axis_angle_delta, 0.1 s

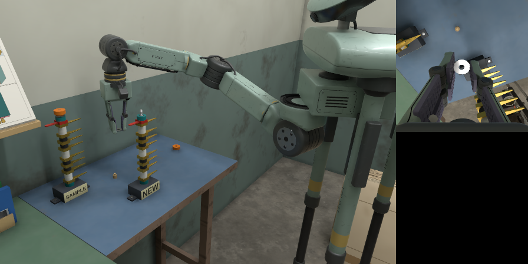R 778 -52 204, 0 0 -100, -83 -55 0, 21. Base. Camera 459 924 608, 6 -92 -39, -100 -8 3

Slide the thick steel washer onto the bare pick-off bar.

position: -2.2 1.2 5.7; rotation: 0.00 0.00 -1.00 6.0; gripper: 1.1
